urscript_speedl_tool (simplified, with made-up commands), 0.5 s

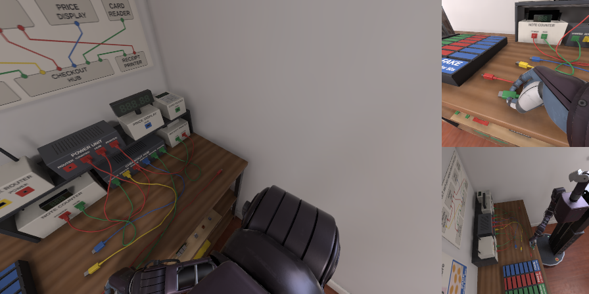R -313 612 -11, -42 76 -49, -76 0 65, 3, tips 14 28 103, 18 51 104, 5 36 58, -8 33 52, -17 33 47. Base. Head -52 45. Camera 622, 0 71 71, 100 0 0

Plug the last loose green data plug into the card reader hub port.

speedl(in_tool([0.002, 0.001, -0.003, 0.00, 0.00, 0.00]), a=5)
rq_move(255)
set_thumb([0.004, 0.015, -0.008])
set_index([0.002, -0.014, -0.006])
set_middle([0.000, 0.002, -0.006])
set_ring([0.000, -0.001, -0.007])
set_little([-0.002, 0.000, -0.005])
set_base([0.000, 0.000, 0.000])
set_head([0.00, 0.00])
